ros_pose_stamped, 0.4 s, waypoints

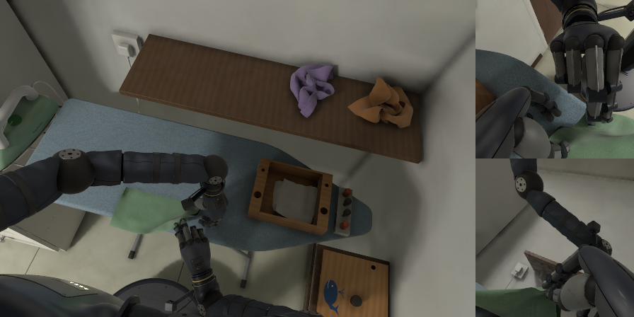R 344 -98 950, 80 55 -25, 21 13 97, 0, tips 13 39 125, 25 46 124, 5 52 126, -10 43 56, -22 42 51. L 401 -130 913, 3 55 -83, 41 75 52, 39, tips 15 -20 124, 23 -73 125, 6 -73 125, -10 -40 66, -21 -39 59. Base. Camera 120 -253 1833, 47 5 -88, 22 -97 7
right_pose: {position: {x: 0.3441, y: -0.0985, z: 0.9503}, orientation: {x: 0.372, y: 0.697, z: 0.543, w: 0.285}}
right_gripper: {position: 0.0000}
right_thumb: {thumb_x: 0.0125, thumb_y: 0.0387, thumb_z: 0.1249}
right_index: {index_x: 0.0254, index_y: 0.0456, index_z: 0.1241}
right_middle: {middle_x: 0.0054, middle_y: 0.0522, middle_z: 0.1265}
right_ring: {ring_x: -0.0104, ring_y: 0.0425, ring_z: 0.0560}
right_little: {little_x: -0.0218, little_y: 0.0418, little_z: 0.0509}
left_pose: {position: {x: 0.4010, y: -0.1302, z: 0.9127}, orientation: {x: -0.207, y: -0.934, z: -0.286, w: 0.047}}
left_gripper: {position: 0.0387}
left_thumb: {thumb_x: 0.0153, thumb_y: -0.0197, thumb_z: 0.1239}
left_index: {index_x: 0.0235, index_y: -0.0735, index_z: 0.1254}
left_middle: {middle_x: 0.0062, middle_y: -0.0734, middle_z: 0.1253}
left_ring: {ring_x: -0.0102, ring_y: -0.0401, ring_z: 0.0660}
left_little: {little_x: -0.0211, little_y: -0.0390, little_z: 0.0594}
base: {forward: 0.0000, left: 0.0000, turn_left: 0.000}

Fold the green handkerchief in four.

right_pose: {position: {x: 0.3438, y: -0.0994, z: 0.9494}, orientation: {x: 0.372, y: 0.702, z: 0.538, w: 0.281}}
right_thumb: {thumb_x: 0.0184, thumb_y: 0.0681, thumb_z: 0.1125}
right_index: {index_x: 0.0197, index_y: 0.0360, index_z: 0.1193}
right_middle: {middle_x: 0.0049, middle_y: 0.0364, middle_z: 0.1176}
right_ring: {ring_x: -0.0106, ring_y: 0.0428, ring_z: 0.0558}
right_little: {little_x: -0.0214, little_y: 0.0418, little_z: 0.0509}
left_pose: {position: {x: 0.4001, y: -0.1263, z: 0.9127}, orientation: {x: -0.207, y: -0.934, z: -0.286, w: 0.047}}
left_gripper: {position: 0.0388}
left_thumb: {thumb_x: 0.0155, thumb_y: -0.0196, thumb_z: 0.1239}
left_ring: {ring_x: -0.0102, ring_y: -0.0402, ring_z: 0.0659}
left_little: {little_x: -0.0208, little_y: -0.0389, little_z: 0.0595}
base: {forward: 0.0001, left: 0.0000, turn_left: 0.001}
